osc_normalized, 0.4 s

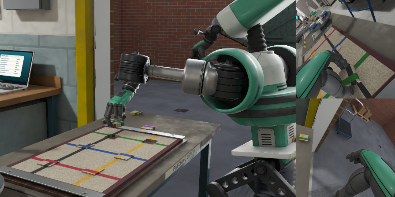R 522 -343 1075, 2 -1 -100, 95 -33 2, 96, tips 15 -12 123, 21 106 124, 4 106 125, -13 107 122, -28 104 102. L 569 181 872, 0 2 -100, -1 -100 -2, 47, tips 15 -13 125, 24 -75 126, 7 -75 126, -9 -40 65, -21 -39 58. Base. Camera -411 1124 1248, 64 -74 -20, -76 -65 2

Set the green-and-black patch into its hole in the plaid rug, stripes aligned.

[0.000, 0.000, 0.000, 0.000, 0.000, 0.000, -1.00, 0.000, 0.000, 0.000, 0.000, 0.000, 0.000, 0.000, 0.000, 0.000, 0.000, 0.000, 0.000, 0.000, 0.000, 0.000, -0.092, 0.190, -0.070, 0.009, 0.002, 0.314, 0.06, 0.000, 0.000, 0.000, 0.000, 0.000, 0.000, 0.000, 0.000, 0.000, 0.000, 0.000, 0.000, 0.000, 0.000, 0.000, 0.000, 0.000, 0.000]
